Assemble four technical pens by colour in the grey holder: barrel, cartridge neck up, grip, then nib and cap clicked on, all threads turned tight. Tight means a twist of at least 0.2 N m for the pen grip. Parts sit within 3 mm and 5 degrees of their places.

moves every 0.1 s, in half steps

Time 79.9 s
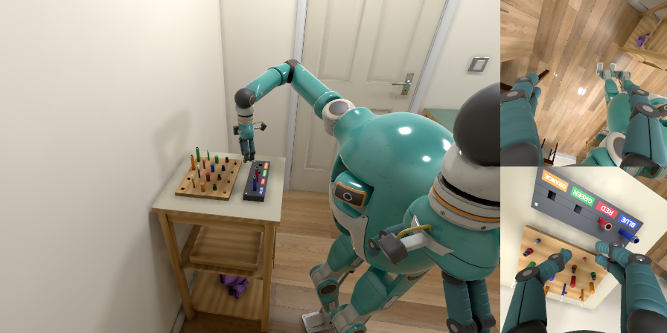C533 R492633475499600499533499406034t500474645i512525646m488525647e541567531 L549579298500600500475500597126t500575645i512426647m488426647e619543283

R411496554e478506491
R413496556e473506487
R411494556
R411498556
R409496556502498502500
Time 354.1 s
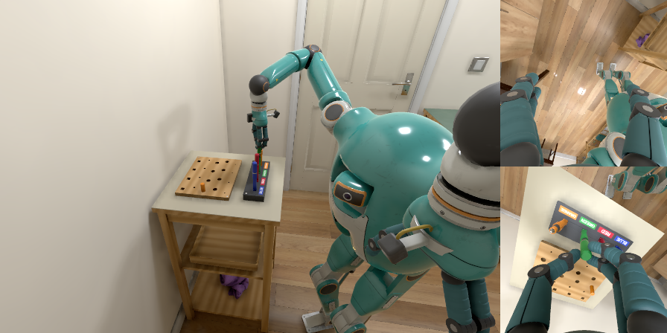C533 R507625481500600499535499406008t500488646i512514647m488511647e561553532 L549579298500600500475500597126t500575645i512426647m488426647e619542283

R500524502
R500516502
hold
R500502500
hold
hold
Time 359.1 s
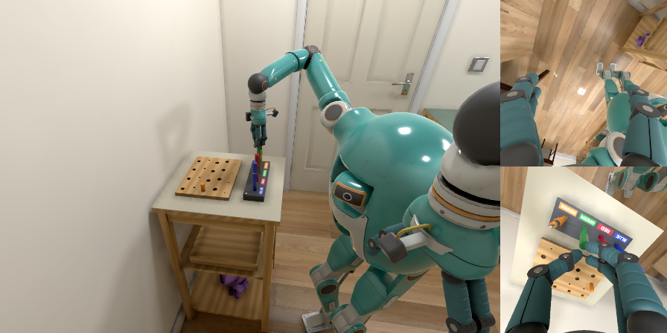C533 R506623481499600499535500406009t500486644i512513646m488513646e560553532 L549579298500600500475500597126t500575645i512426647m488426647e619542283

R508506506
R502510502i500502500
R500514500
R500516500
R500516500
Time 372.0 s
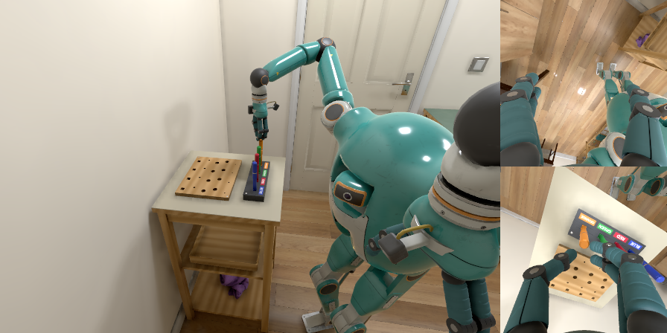C533 R508622495500600499535499406018t500481646i512517647m488517647e572546530 L549579298500600500475500597126t500575645i512426647m488426647e619542283

R500502500
Ri500494500m500494500
Rt500507499i500493499m500494499
Rt500507499i500494499m500494499
Ri500494500m500495500
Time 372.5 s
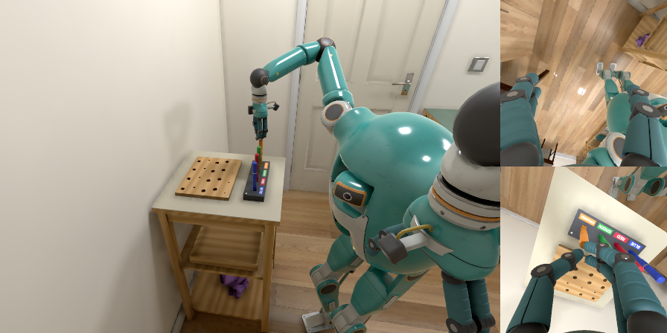C533 R508622495500600499535499406000t500493645i512507646m488508646e572546530 L549579298500600500475500597126t500575645i512426647m488426647e619542283

Ri500496500m500496500
R500502500t500502499i500498499m500499499
Rt500509496i500493497m500494497
R500504500t500516492i500488494m500489495
R500506500t500516492i500487494m500488495
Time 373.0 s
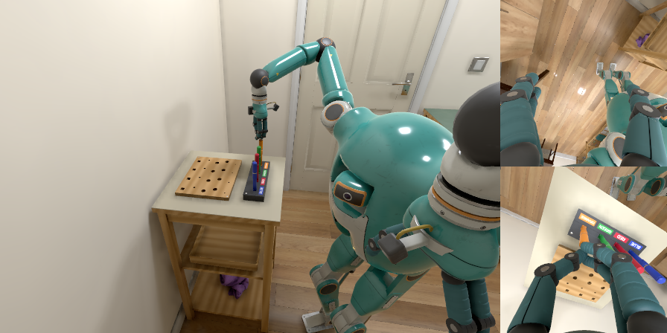C533 R508623495500600499535499406000t500498644i512503646m488504645e572546530 L549579298500600500475500597126t500575645i512426647m488426647e619542283

R500508500t500508496i500493497m500494498
R500512500t500501499i500498499m500499500
R500516500t500500501i500499500m500501500
R502522500t500507497i500495498m500495498
R502530500t500515492i500489495m500488494
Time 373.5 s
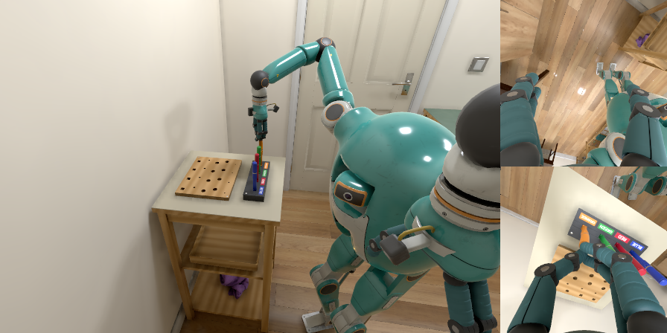C533 R508624495499600499535500406000t500498644i512503645m488505646e571546530 L550579298500600500475500597126t500575645i512426647m488426647e619542283

R502534500500500498500t500518490i500486494m500485493
R502536500i500486494
R502536502t500514492
hold
Ri500491497
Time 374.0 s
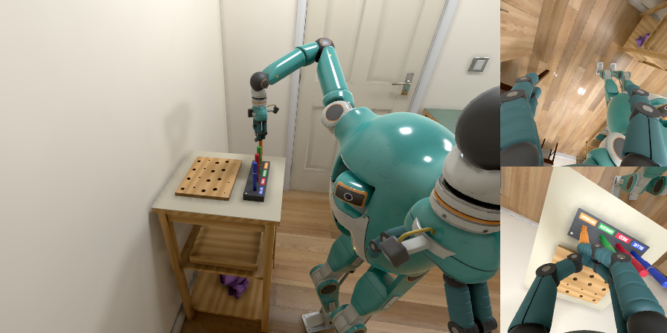C533 R508625495499600500535500406000t500503640i512499642m488503645e571547530 L550579298500600500475500597126t500575645i512426647m488426647e619542283

hold
Rt500511495m500488494
R504526502t500510495i500492497m500489494
R504508502t500501499i500500501m500496497
R502494502t500486504i500512504m500508501
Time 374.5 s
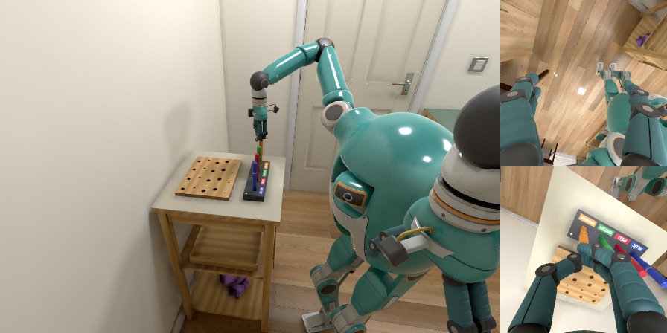C533 R508625495500600500535500406000t500501641i512500643m488503645e571547530 L549579298500600500475500597126t500575645i512426647m488426647e619542283

R500488502t500479505i500519504m500515502
R502486502
R508492504
R510500508i500505501
R506506506
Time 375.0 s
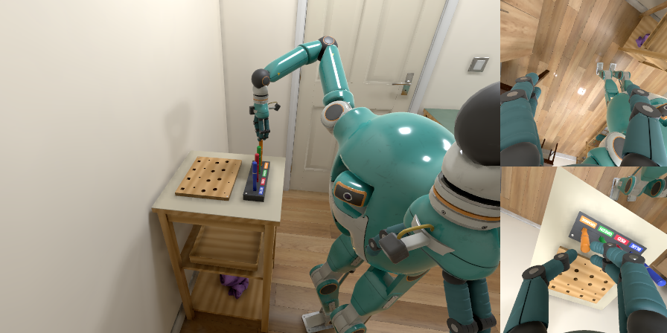C533 R509623496500600499535500406019t500482645i512517646m488518647e574545529 L549579298500600500475500597126t500575645i512426647m488426647e619542283

R500508502t500499500
R500514500
R500518500
R500518500
R500514500
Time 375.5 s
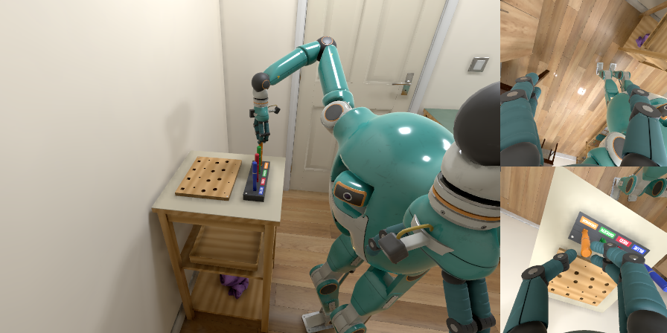C533 R509627496500600499535499406020t500481645i512518647m488518647e573545529 L549579298500600500475500597126t500575645i512426647m488426647e619542283

R500508500
hold
hold
R500502500t500505500i500495500m500495500
R500504500
R500506500i500495500m500495500
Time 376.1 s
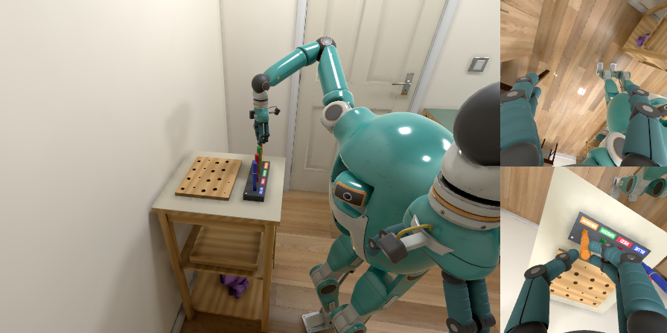C533 R509628496500600499535499406012t500485645i512514647m488514647e572545529 L549579298500600500475500597126t500575645i512426647m488426647e619542283

Rt500505500i500495500m500494500
Rt500505500i500495500m500494500
R500502500t500499500i500498500m500499500
Rt500503498i500498498m500497498
Rt500505497i500497498
R500500500t500506498m500496499
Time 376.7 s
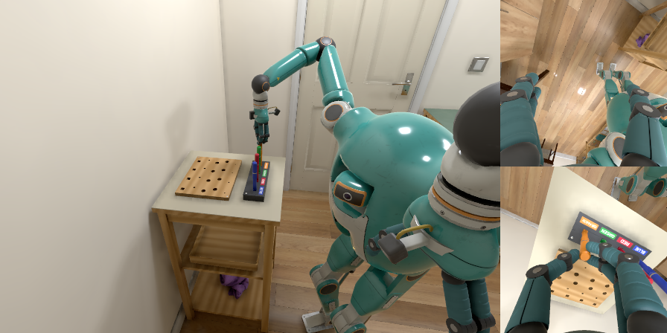C533 R509628496500600499535499406008t500487645i512511646m488512647e572546529 L549579298500600500475500597126t500575645i512426647m488426647e619542283

R500496500m500496499
R500490500
R500486500
R500488500
R500492500
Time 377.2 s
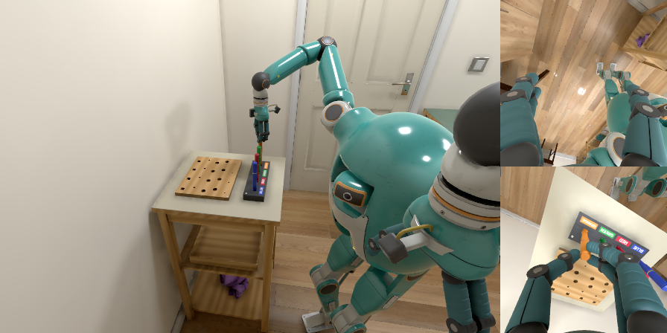C533 R509626496500600499535500406007t500487645i512511646m488512647e573545529 L549579298500600500475500597126t500575645i512426647m488426647e619542283

hold
hold
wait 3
R500510500t500502499i500498500m500498499
R500520500t500501500i500499500m500499500
R500516500t500498500i500501500m500502500
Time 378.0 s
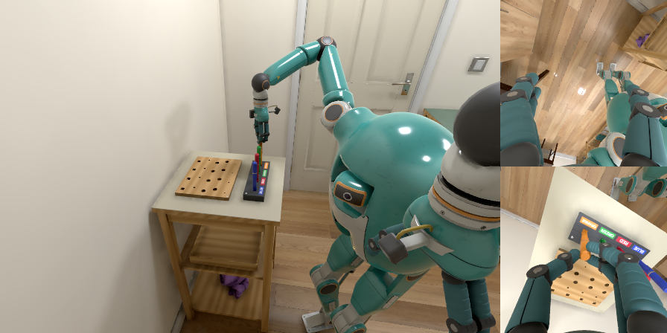C533 R509627496500600499535499406008t500487645i512512647m488512647e572545529 L549579298500600500475500597126t500575645i512426647m488426647e619542283

Rt500497500i500503500m500503500
Rt500496500i500504500m500504500
R500498500t500492500i500509500m500509500
R500486500t500485500i500516500m500516500
R500470500t500478500i500522500m500522500
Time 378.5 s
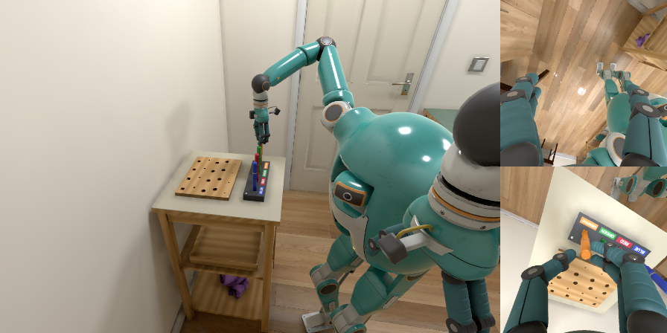C533 R509627496500600499535499406026t500478646i512520647m488521647e573545529 L549579298500600500475500597126t500575645i512426647m488426647e619542283

R504446498t500474500i500526500m500526500e522498499
R512426497t500473500i500528500m500527500e530494497
R531418489t500478499i500523499m500523499e544490494
R549420484i500515499e552504502
R565438479e551528514
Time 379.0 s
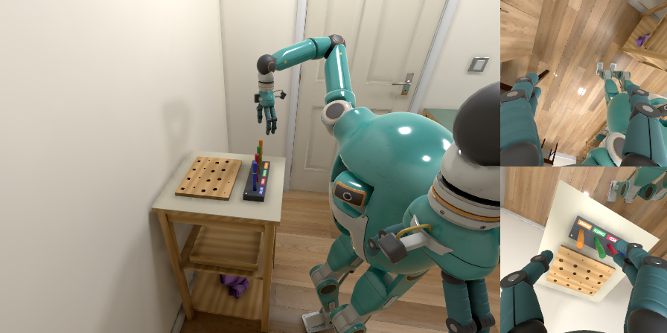C533 R516609494499600500535500406095t500443645i512555647m488555647e582544528 L549579298500600500475500597126t500575645i512426647m488426647e619542283

R571452477t500498500e547540520
R561478483498502498500i500501500e535538518
R541498488e521530513
R520506493e508516506
hold
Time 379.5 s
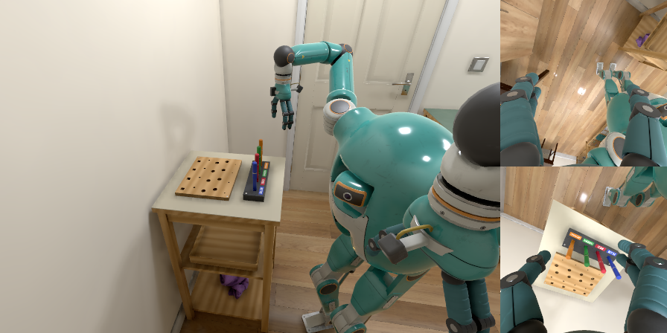C533 R529603490500600499535499406100t500441645i512558646m488558647e591552532 L549579298500600500475500597126t500575645i512426647m488426647e619542283

hold
R500502500
hold
hold
hold
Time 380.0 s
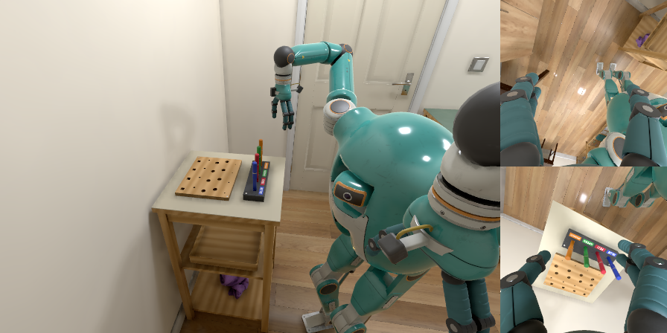C533 R529603490500600499534499406100t500441645i512558646m488558647e591552532 L549579298500600500475500597126t500575645i512426647m488426647e619542283

hold
hold
hold
hold
hold
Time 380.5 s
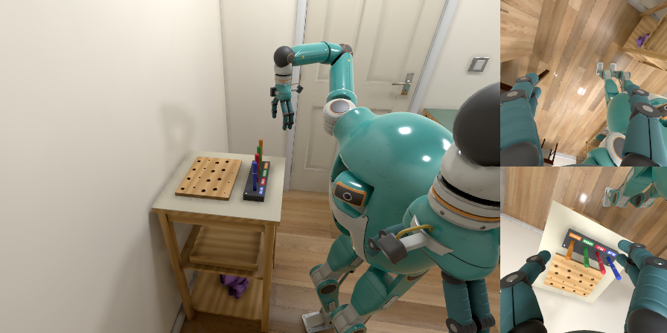C533 R529603490500600499534499406100t500441645i512558646m488558647e591552532 L549579298500600500475500597126t500575645i512426647m488426647e619542283

done
